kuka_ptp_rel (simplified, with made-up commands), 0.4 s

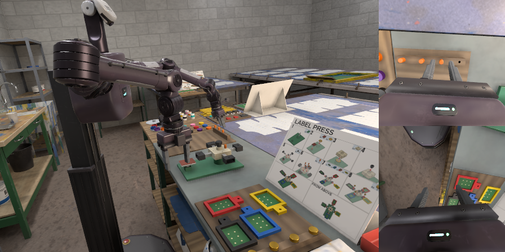R joints 127 70 -136 130 -74 2 -159, 353 -290 211, 0 0 -100, 82 57 0, 70. L joints 90 50 -124 60 -46 8 -55, 606 474 94, 25 8 -96, 30 -95 0, 34. Torso joints 813. Base. Camera 429 -1051 575, -3 96 -29, 100 0 -9

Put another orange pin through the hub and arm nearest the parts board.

L: PTP_REL {A1 -3.73, A2 -1.59, A3 0.30, A4 -2.75, A5 2.77, A6 0.31, A7 0.21}
